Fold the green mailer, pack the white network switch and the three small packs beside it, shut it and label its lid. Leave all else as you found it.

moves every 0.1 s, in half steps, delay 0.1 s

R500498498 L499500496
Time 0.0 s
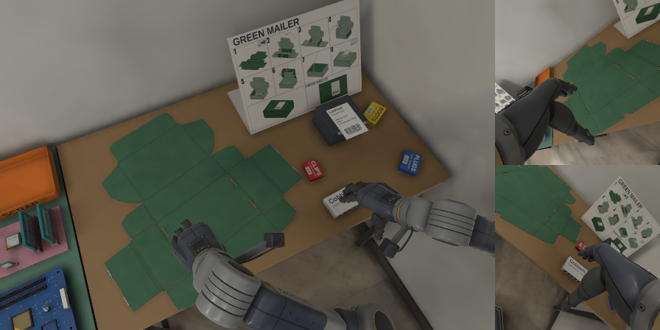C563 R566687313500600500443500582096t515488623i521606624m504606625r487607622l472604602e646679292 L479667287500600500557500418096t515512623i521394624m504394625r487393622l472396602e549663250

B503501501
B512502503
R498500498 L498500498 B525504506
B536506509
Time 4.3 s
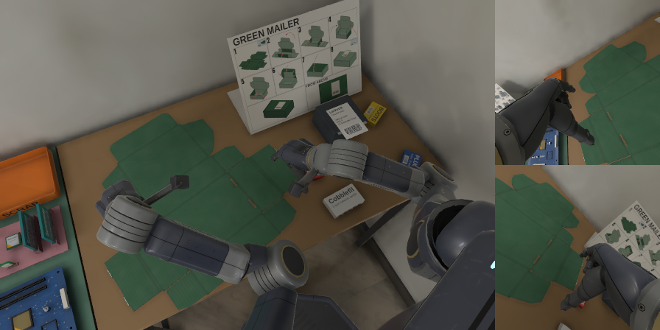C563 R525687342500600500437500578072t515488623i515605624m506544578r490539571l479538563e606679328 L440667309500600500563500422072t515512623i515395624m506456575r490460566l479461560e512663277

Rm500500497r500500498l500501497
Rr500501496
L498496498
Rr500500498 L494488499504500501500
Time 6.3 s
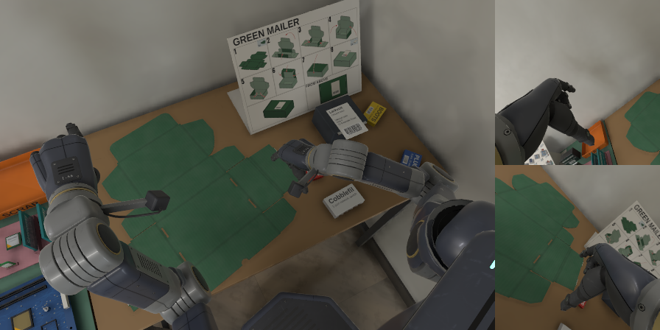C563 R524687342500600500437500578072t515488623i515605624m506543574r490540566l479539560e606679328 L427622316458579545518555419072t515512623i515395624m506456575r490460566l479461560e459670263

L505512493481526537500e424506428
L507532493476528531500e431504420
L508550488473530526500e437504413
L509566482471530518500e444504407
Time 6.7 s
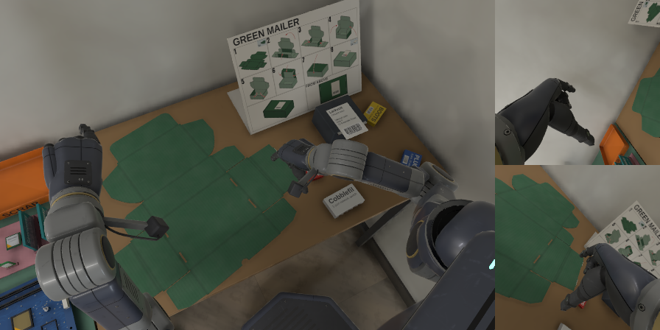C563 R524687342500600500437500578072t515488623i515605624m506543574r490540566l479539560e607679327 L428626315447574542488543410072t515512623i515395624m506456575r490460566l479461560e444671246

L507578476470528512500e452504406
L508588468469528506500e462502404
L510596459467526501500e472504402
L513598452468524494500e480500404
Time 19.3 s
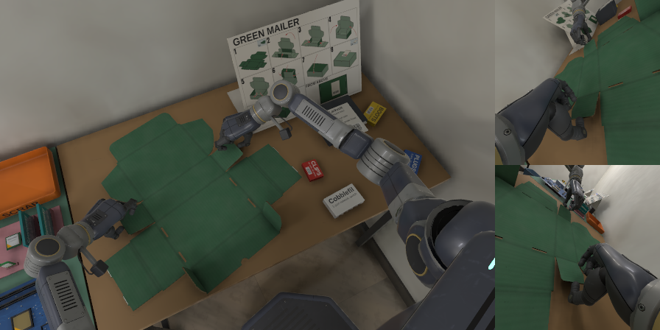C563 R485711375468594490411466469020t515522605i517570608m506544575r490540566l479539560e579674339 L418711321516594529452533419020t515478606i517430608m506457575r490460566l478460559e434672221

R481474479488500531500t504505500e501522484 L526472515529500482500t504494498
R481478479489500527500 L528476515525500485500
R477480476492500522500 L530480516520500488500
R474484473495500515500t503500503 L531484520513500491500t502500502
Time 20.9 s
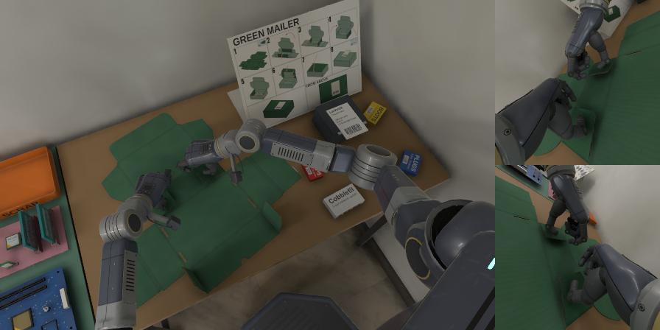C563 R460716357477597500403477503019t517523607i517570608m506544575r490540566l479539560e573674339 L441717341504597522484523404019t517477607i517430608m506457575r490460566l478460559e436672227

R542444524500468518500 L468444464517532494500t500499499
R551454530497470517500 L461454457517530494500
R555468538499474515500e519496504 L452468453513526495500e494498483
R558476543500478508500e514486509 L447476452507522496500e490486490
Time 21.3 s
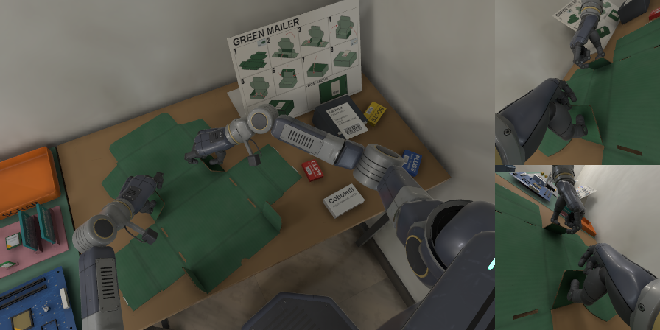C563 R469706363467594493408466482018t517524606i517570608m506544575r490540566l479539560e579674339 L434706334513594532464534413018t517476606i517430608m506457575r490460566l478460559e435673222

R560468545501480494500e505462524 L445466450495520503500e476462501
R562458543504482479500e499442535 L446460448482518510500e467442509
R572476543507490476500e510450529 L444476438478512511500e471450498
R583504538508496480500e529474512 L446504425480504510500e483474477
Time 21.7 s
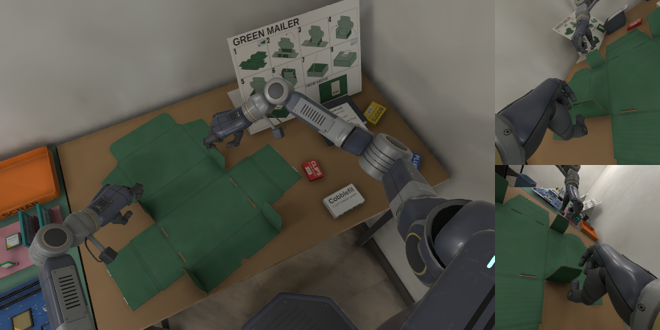C563 R482699372474596491409473469018t517524606i517570608m506544575r490540566l479539560e581666344 L422700323513596524451527417018t517476606i517430608m506457575r490460566l478460559e430664220

R593528514505500485500 L468528411486500509500e496502450
R598540488503500487500 L492540402489500506500e508522429
R599546476504500489500 L504544399491500504500e517530425
R599546474502500489500 L506544399491500504500e524528426
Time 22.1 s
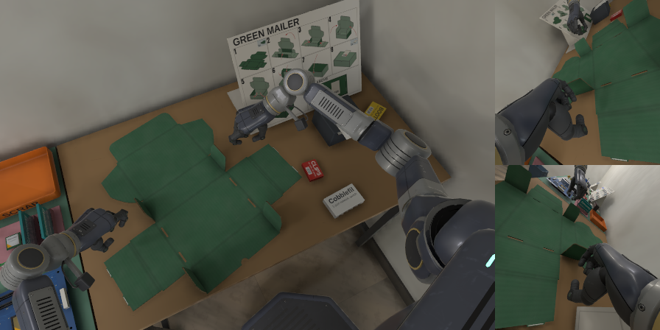C563 R503706374485599495407484468018t517524606i517570608m506544575r490540566l479539560e596669340 L415707303508599514450516415018t517476606i517430608m506457575r490460566l478460559e431668205

R597546476502500489500 L506546399491500506500e528524427
R591542477502500491500 L506544407491500504500
R556526485 L505526442
R519508494 L502508479
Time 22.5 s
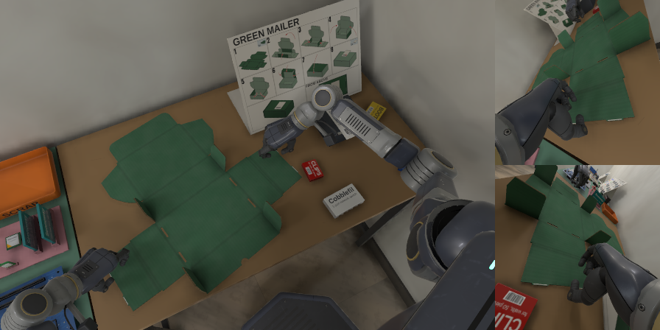C563 R523716369491600497406491468018t517524606i517570608m506544575r490540566l479539560e608675331 L416716282505600508449509414018t517476606i517430608m506457575r490460566l478460559e437673192

R502500500500498498500
hold
hold
hold
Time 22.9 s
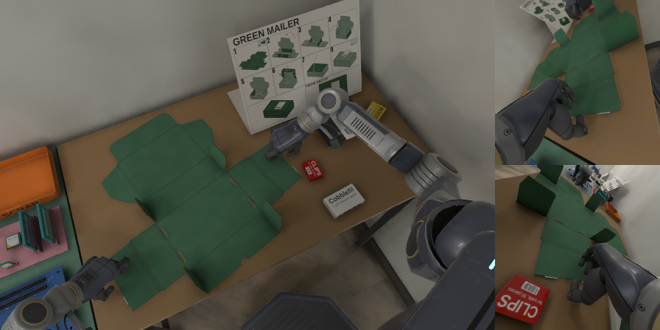C563 R524716369492600497406491467018t517524606i517570608m506544575r490540566l479539560e607674331 L416716282505600507449509414018t517476606i517430608m506457575r490460566l478460559e437672192

hold
hold
L500498498
hold
R502498498
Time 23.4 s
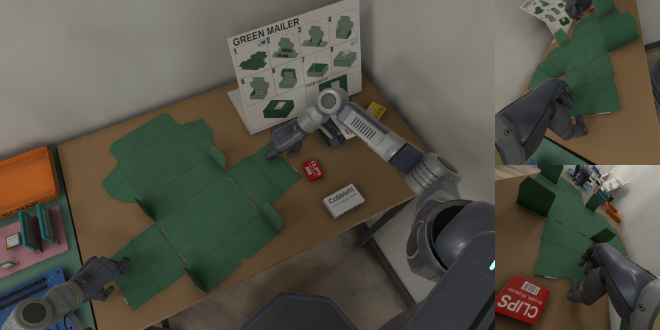C563 R524716369492600497406491467018t517524606i517570608m506544575r490540566l479539560e607674331 L416716282505600507449509414018t517476606i517430608m506457575r490460566l478460559e437672192

hold
R502510498 L502510500
R500530498 L502528502
R495532497 L505532503
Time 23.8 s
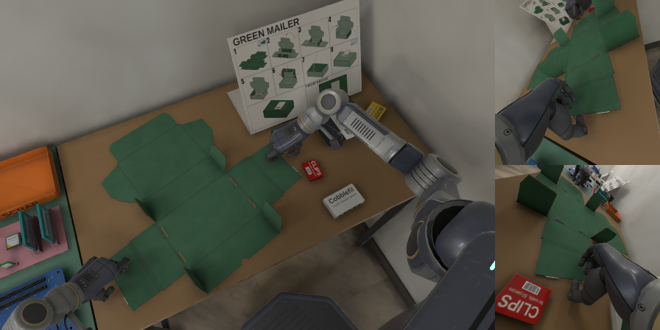C563 R524719369492600497406491467018t517524606i517570608m506544575r490540566l479539560e607676330 L416719282505600507449509414018t517476606i517430608m506457575r490460566l478460559e438674192

R491516494 L509516506
R490502490 L512502508500500502500
R489500486 L514500509
R489496488 L514498509
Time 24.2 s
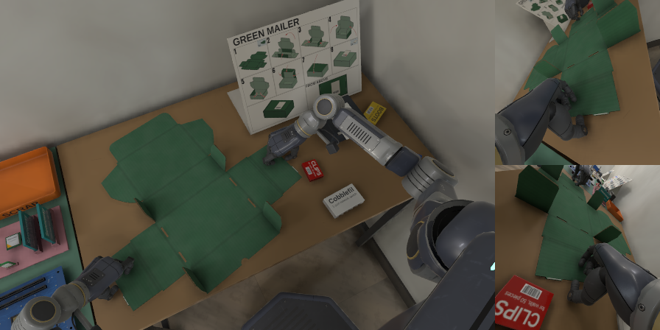C563 R522721368492600498406492467020t516522607i517570608m506544575r490540566l479539560e606677330 L418721283504600507449508414019t516478607i517430608m506457575r490460566l478460559e438675193

R490492490t501502500 L512492508
R492482491496500509500 L509482506507502494500t502497499
R492468491492500522500t503505498 L511466506520500488500t503496498e507508493
R491458487490500531500t503506497 L513458505527500484500t503495497e514514489
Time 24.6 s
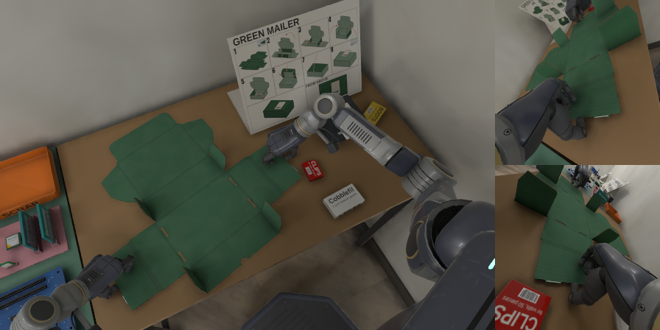C563 R521717368485599495407485468023t515519609i517570608m506544575r490540566l479539560e606678329 L418717284508599513450515415022t515480609i517430608m506457575r490460566l478460559e439675192

R489454484490500531500t503507496 L518456509529500482500t503493496e515516495
R484458481491500524500t504508496 L523460514523500485500
R479466478491500518500t504508497e499508494 L526466517518502488500t504492497
R472472473t504508498e498502500 L531470524
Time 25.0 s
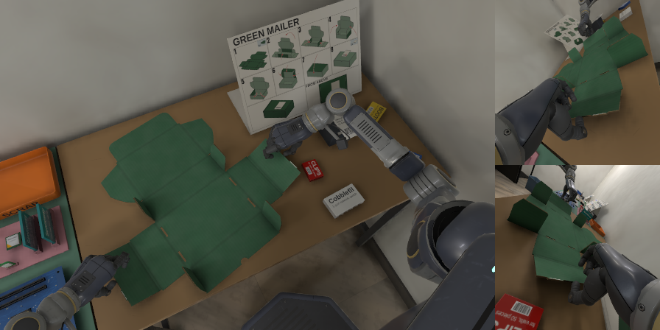C563 R518708366468594490411466469020t515522605i517570608m506544575r490540566l479539560e607680326 L421708286517594530452534419019t515478605i517430608m506457575r490460566l478460559e441678191

R467476470500498498500t505507499 L537476529498500500500t504493499
R462484465505498483500 L541484530484500509500t503495501
R458492464512500467500t504503502 L543492532469500517500
R478500480t503500503 L524500518478500513500t502500503
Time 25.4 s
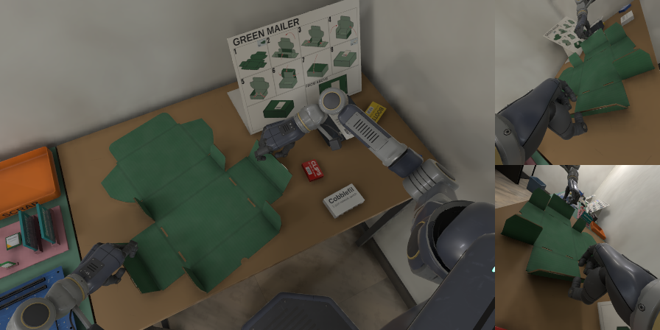C563 R512703360480598493408479468012t518530602i517570608m506544575r490540566l479539560e605675332 L428703292511598519450522416013t518471602i517430608m506457575r490460566l478460559e437673194

R518510509497500507500t502498504 L487512486507500496500t502502504
R545522530490500522500t501496505 L462522465522500487500t501503504
R550530533493500518500t501494505e515520474 L457530460516500491500t500505505e521520481
R528508519499500504500t501494505e511498496 L464524464513500491500t500505505
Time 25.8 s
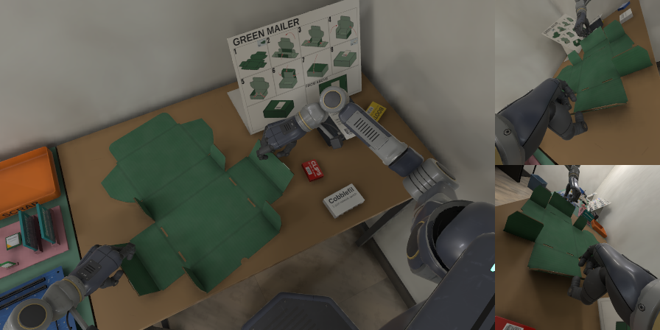C563 R518706365472596490410471468015t518527605i517570608m506544575r490540566l479539560e607678328 L422706287515595526451530418014t518473605i517430608m506457575r490460566l478460559e440676191

R494462493504502489500t501495504e504474520 L472506471518500490500t500505504
R462444465507502484500t499498501e494466530 L480492480518498490500t499502501
R434466438505504485500t498500499e479478527 Lt499500499
R417492423503506487500t498501498e464492524 L497498496502500500500t499499498
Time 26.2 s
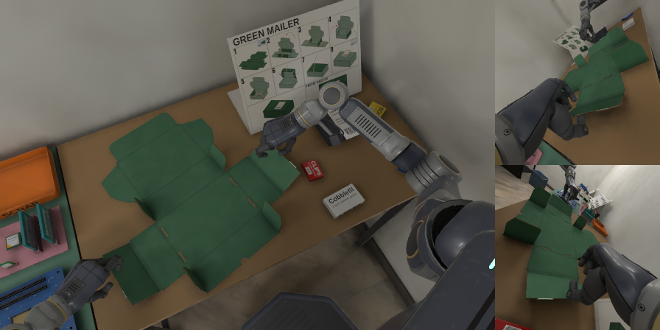C563 R511699359481598493407480469019t518523608i517570608m506544575r490540567l479539560e606673333 L417706283521591535454541421018t518477608i517430608m506457575r490460566l478460559e442678190

R412500420504506489500e455492528
R415506421504504489500e446490527
R417514423504504489500e438492525
R421528424504506491500e434500517
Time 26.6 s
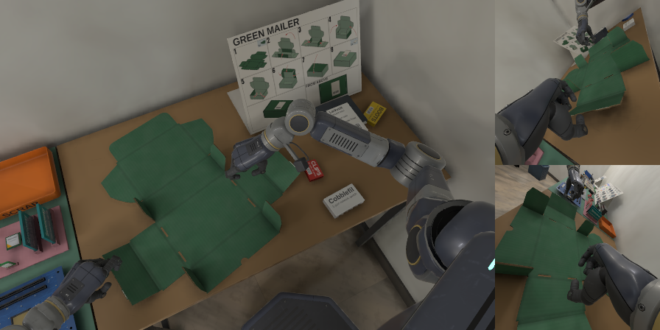C563 R492701342491599497405490472018t517524607i517570608m506544575r490540567l479539560e594671339 L417706283521591535453541422018t517476606i517430608m506457575r490460566l478460559e442678190

R424544426503506493500e432508508
R438562437501504496500e442518495
R459580457502502498500e462530483
R479578478502502500500e481532479
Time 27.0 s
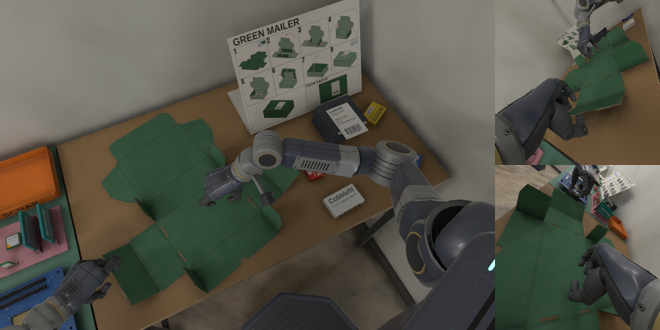C563 R478714329495600498403495475018t517524606i517570608m506544575r490540567l479539560e582674339 L417707283521591535453541422018t517476606i517430608m506457575r490460566l478460559e442678190

R494556493e495522485
R502530500
R504512501
hold
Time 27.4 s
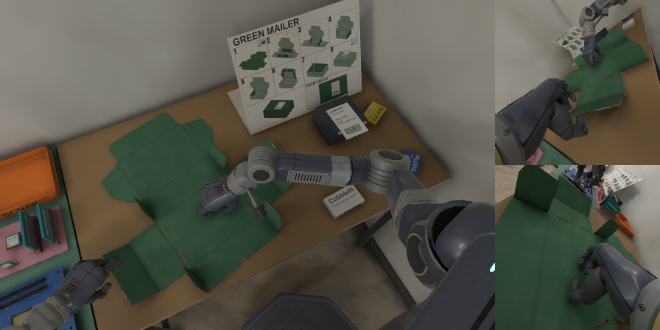C563 R477721328495600499403495475018t517525605i517570608m506544575r490540567l479539560e582677337 L417706283521591535453541422018t517476606i517430608m506457575r490460566l478460559e442678190

hold
Rt500499502
Rt500499503 L502498500
Ri500499500 L502500502502500500500
L507514505511500494500
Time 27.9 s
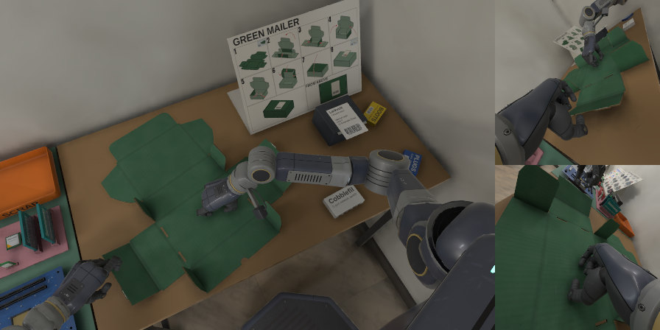C563 R477721328495600499403495475018t517525605i517570608m506544575r490540567l479539560e582677337 L417706283521591535453541422018t517476606i517430608m506457575r490460566l478460559e442678190

Rt500498503 L515528511518500488500
L524530518516500489500
L529520525511500494500
Rt500498504 L532488526
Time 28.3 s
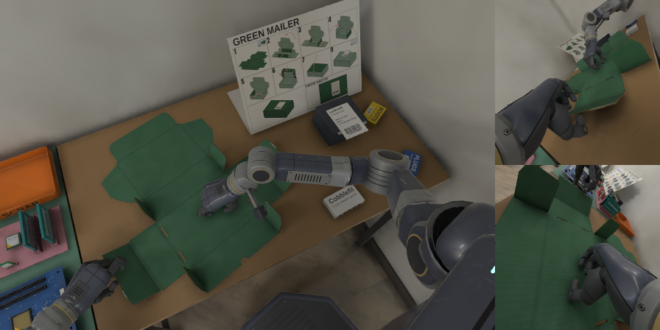C563 R477721328495600499403495475017t517524605i517570608m506544575r490540567l479539560e582677337 L421711286527585545457552427018t517476606i517430608m506457575r490460566l478460559e447684193

L529456525504500499500
Rt499497504 L529440521504500497500e495492495
Ri500501500 L531440522504500497500e491490496
L534444528500500500500
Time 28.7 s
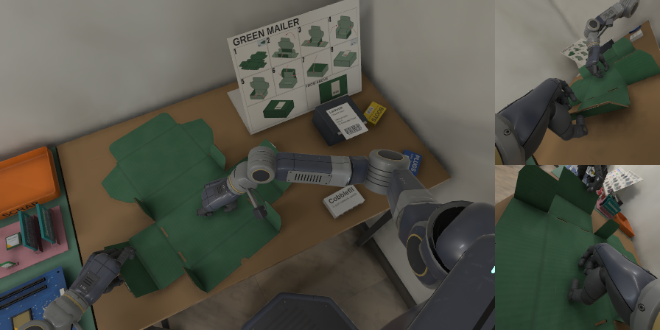C563 R477720328495600499403495475017t517524606i517570608m506544575r490540567l479539560e581677337 L427702291528583547457555428018t517477607i517430608m506457575r490460566l478460559e446684192

L541450532
L544454536496500503500
L547460539495500503500
L552468543493500506500t500499499e477480515
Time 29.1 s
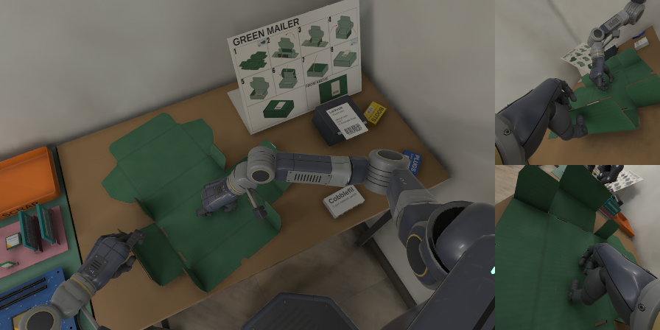C563 R477720328495600499403495475018t517524606i517570608m506544575r490540567l479539560e581677337 L436692298527585545456553427019t517477607i517430608m506457575r490460566l478460559e444682194

Rt500497503 L554476544491500506500
L554486544491500506500
L556494546491498506500
L556500546491498506500
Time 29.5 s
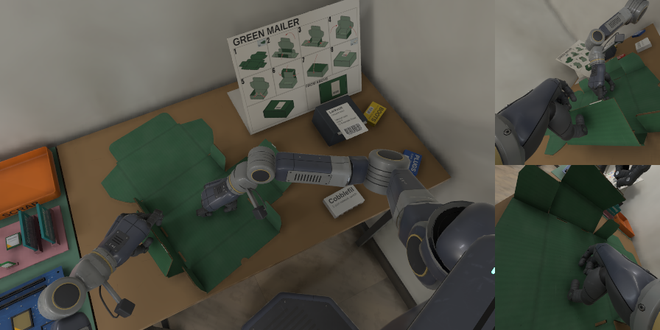C563 R477720328495600499403495475018t517524606i517570608m506544575r490540567l479539560e581677337 L447688308524589539454546424018t517476606i517430608m506457575r490460566l478460559e439677200

L549502539493500504500e480482533
L502500502
Rt500496503 L454498462502500500500t500500501
L429500443
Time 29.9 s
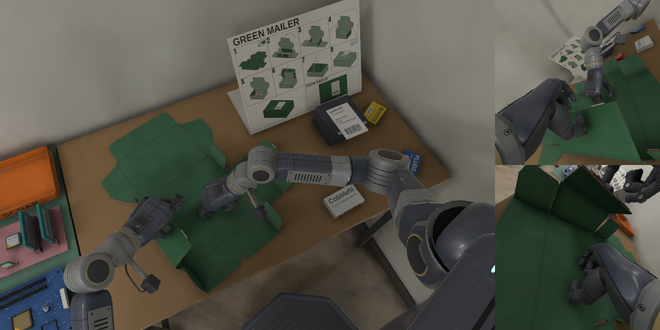C563 R477720328495600499403495475018t517525606i517570608m506544575r490540567l479539560e581677337 L451688311521591535454541422017t517476606i517430608m506457575r490460566l478460559e437676201

L431506441e511502463
L434520444e508498468
L436526448493500504500e501490475
L447500458476500513500e471456490
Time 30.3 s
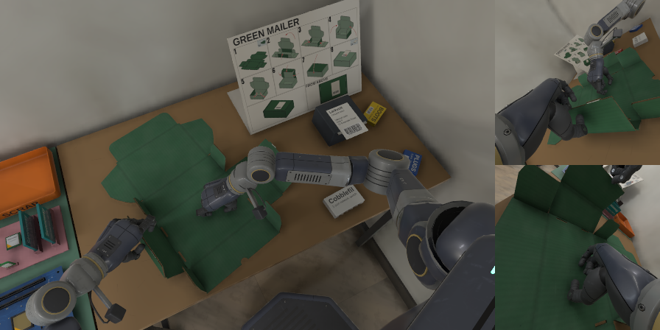C563 R477720328495600499403495475018t517524606i517570608m506544575r490540567l479539560e581677337 L436691299521591536454542422018t517476607i517430608m506457574r490460566l478460559e439676193

L461464469460498524500m500499500e442412504
L490446482451490528500e437392513
L515444493452484526500e448394523
L516464499471488516500e469432519
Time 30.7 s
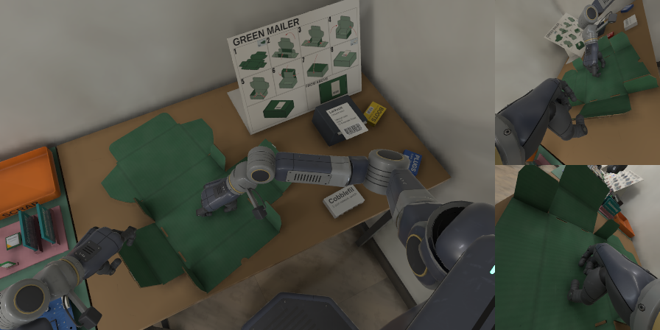C563 R477720328495600499403495475019t517524606i517570608m506544575r490540567l479539560e581677337 L429684291505600508453509412018t517476607i517430608m506456574r490460566l478460559e427655195

hold
hold
hold
Rt500496503 L502498502
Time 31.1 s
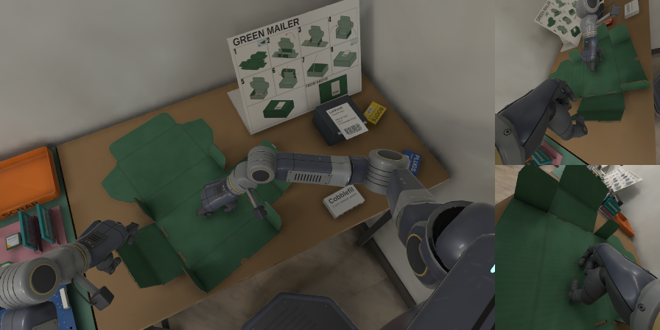C563 R477720328495600499403495475018t517524606i517570608m506544575r490540567l479539560e581677337 L431681291500600500456500410018t517476607i517430608m506456575r490460566l478460559e426652196

L502498502
L503500504
hold
hold
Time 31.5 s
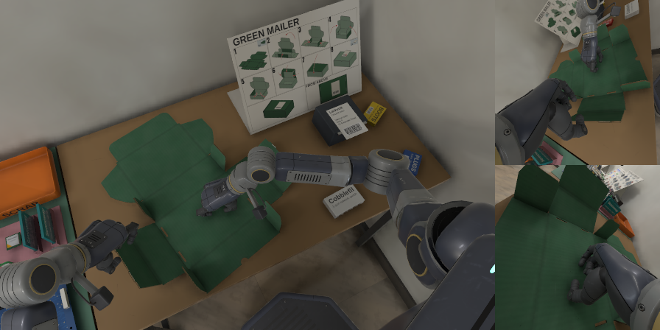C563 R477720328495600499403495475018t517524606i517570608m506544575r490540567l479539560e581677337 L431681291500600500456500410018t517476607i517430608m506456575r490460566l478460559e426652197

L502500502
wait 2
Lt500501501i500499502
Lt501506508i500492510m499500511
Lt501518516i501478517m498487533
Lt500529515i503470513m499457547
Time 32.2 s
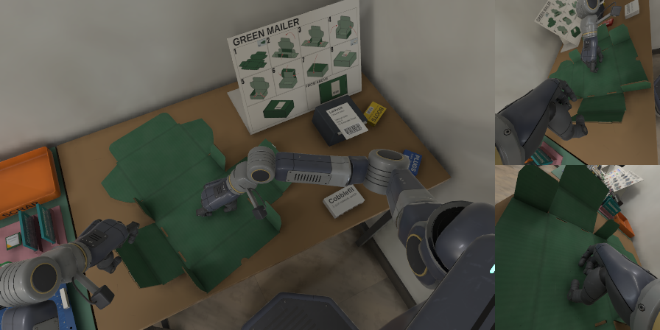C563 R477720328495600499403495475018t517524606i517570608m506544575r490540567l479539560e581677337 L431681292500600500456500410024t517480612i517424615m506457581r490460566l478460559e426652197

Lt500529508i506475505m501442537
Lt499518501i506488500m502453517
Rt500497502 Lt498508499i504496500m502475502
hold
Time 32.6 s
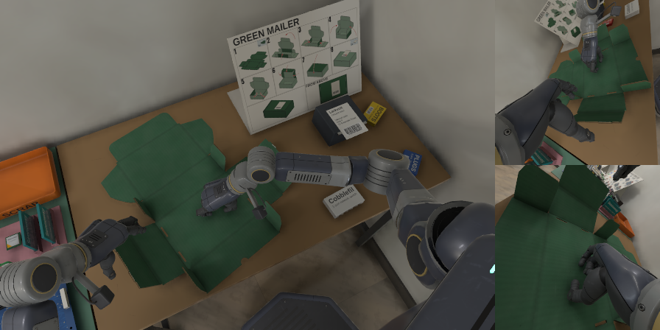C563 R477720328495600499403495475018t517524606i517570608m506544575r490540567l479539560e581677337 L431681292500600500456500410096t517511624i523395624m506399626r490460566l478460559e426652197

hold
R504512501 L549500523482482504500
R506506501 L599502543467466507500
R520470498498494500500 L621504553459460510500e478426613
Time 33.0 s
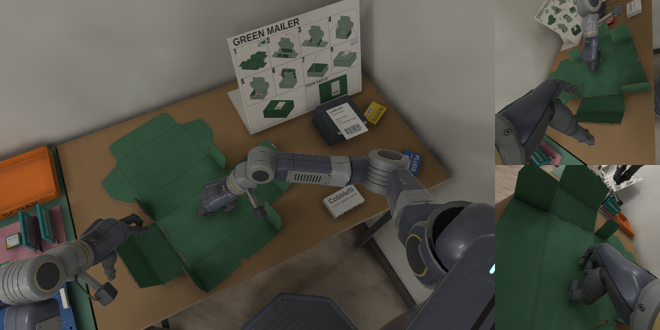C563 R477720328495600500403495475019t517523606i517570608m506544575r490540567l479539560e581677337 L438681294499600491464491407096t515512623i524396625m507394625r490460566l478460559e423647205

R535428493498488500500t500497502 L619506553459458510500e491422635
R548408484503484504500t500501499 L615508552461458508500
R558416476507480503500 L604512550462458506500
R575438468513474503500t500502499 L586524552461454500500
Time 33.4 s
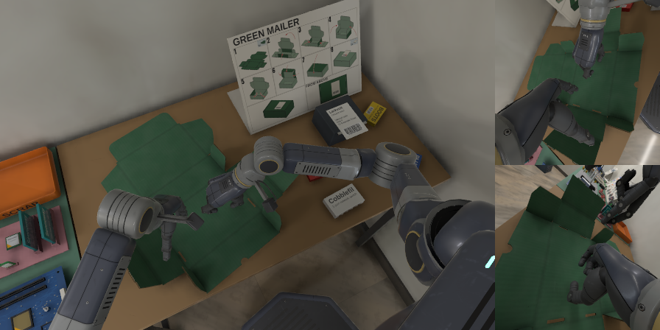C563 R485706326494600500406495466020t517522607i517570608m506544575r490540567l479539560e588672340 L462683305500592461494461408096t515512623i524396625m507394625r490460566l478460559e425634236

R592460461517468503500e570484492 L566540556462450493500e557500621
R599470457519464504500e578486484 L557546558463448491500
R598474462519466504500e581490475 L552550555465452491500
R593498485515474503500e582500461 L539570541470464492500
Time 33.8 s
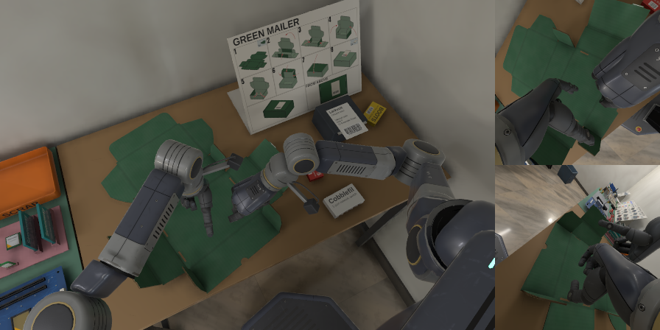C563 R504697318489599512417497445019t517523607i517570608m506544575r490540567l479539560e605670336 L477691316522577440524436427096t515512623i524396625m507394625r490460566l478460559e439636259

R580518510508484500500 L522584526478478494500
R546518513 L508564511489490496500
R515508505 L500534502
L498518498
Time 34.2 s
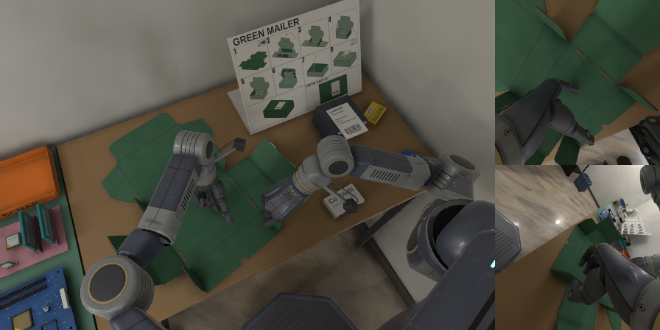C563 R517699319486598516423499437019t517523607i517570608m506544575r490540567l479539560e616671329 L483705321534566433530425441096t515512623i524396625m507394625r490460566l478460559e446643266

L499516496
L501512496m499498500
Li500496499m500496500
L501508494498500500500i501494498m500495499
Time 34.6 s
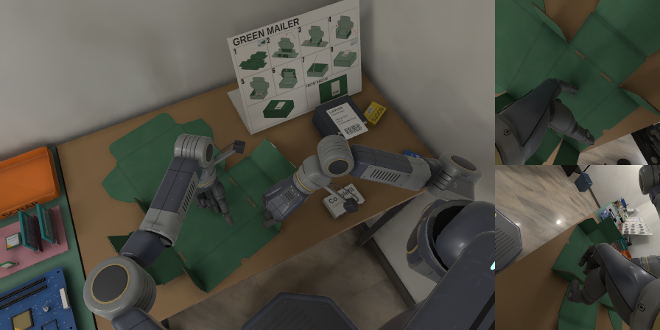C563 R517700319487598516423500437019t517523607i517570608m506544575r490540567l479539560e616671329 L482706322534568435531426440096t515512623i523399626m506398626r490460566l478460559e446644266

Li501493498m500494499
R500498498 Li502493497m500493499
R500500498t500504500i500496500 Li502492497m500493499
R500512498t501504500i501495500 Li502491497m500492499
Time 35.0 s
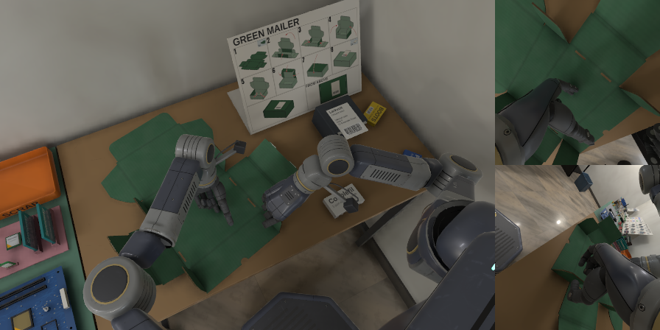C563 R517700319487598516423500437019t517523607i517570608m506544575r490540567l479539560e616671329 L482707322533568435531427440096t515512623i523399626m506397626r490460566l478460559e446644266

R500524498t501504500 Li502490496m500491499
R500530498i501495500 Li502489496m500491499
R500528500t500502499i500495500 Lm500490498
R500518500t500502499i500495500 Li502490496
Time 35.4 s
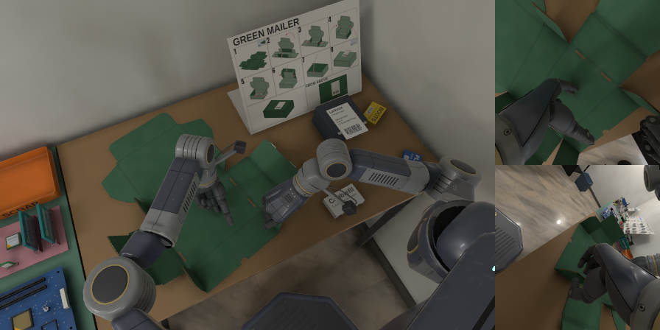C563 R517705319487598516423500437011t518528607i518564608m506544575r490540567l479539560e616673326 L482706322533568435531427440096t515512623i523397625m506396626r490460566l478460559e446644266

R498506498t500503500i500495500 L499510496i502489496m500490498
Rt500503500i501495500 Lm500490498
R498500498t500504500i501495500 Li502489496m500489498
Rt500504500i501495500 Li502488495
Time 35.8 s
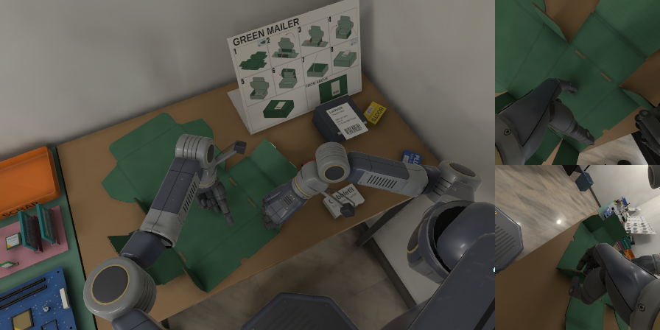C563 R517706319487598516422500437005t517531606i519558608m506544575r490540567l479539560e616674326 L482706322533568435531427440096t515512623i523396625m506396625r490460566l478460559e446644266

Rt500504500i500495500 Lm500488498
R500500498t500503500i500495500
Rt500503500 Li503487494
R498500498t500503500 Lm500487498
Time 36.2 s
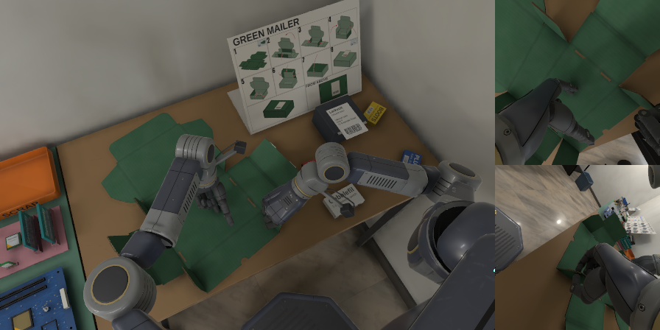C563 R517706319487598516423500437000t517536606i519553608m506543575r490540567l479539560e616674326 L482706322533568435531427440096t515512623i523396625m506396625r490460566l478460559e446644266

Rt500503498i501495497m500500499r500500499l500500499
R498502498t502513492i503487491m500500497r500500497l500500498 Li503487494m500487497
Rt503520485i505480483l500500497 Li503486494m500486497
Rt503522484i505479482m500500497r500500497
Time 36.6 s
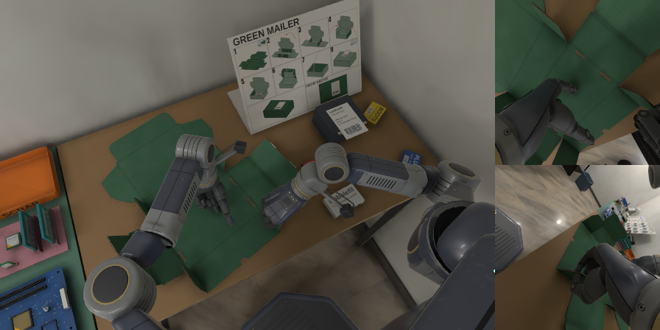C563 R517707319487598516423500437000t518537606i519552608m506543573r490540565l479539558e616674326 L482706322533568435531427440096t515512623i524396625m506395625r490460566l478460559e446644266

R498498500t503523484i505478481m500500497r500500497l501500497
R488488511497500496500m500500497r500500497
R476478523494500493500i505478481m500500497r500500497l501501498 Lm499486497
R468476533492500491500m500500497r500500497l500500498 Li502487494
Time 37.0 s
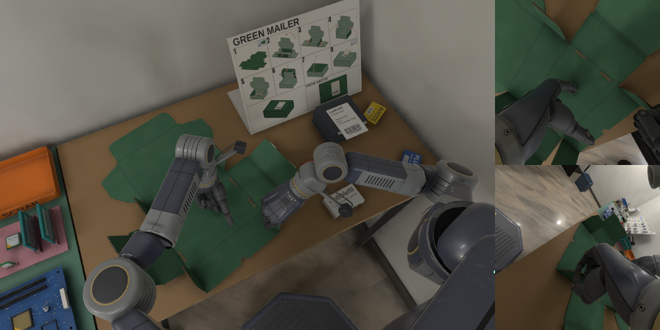C563 R515705320488598514423500436000t518538606i519551608m506544569r490540561l479539555e612672330 L483706322533568435531427440096t515512623i524394624m506394625r490460566l478460559e446644266

R465480538490500492500 Li502488494
R465486540490502492500m500500497r500501497l500500498
R465490540493502493500e456474535 Li502491496
R464500542493500493500m500500497 Li501492496
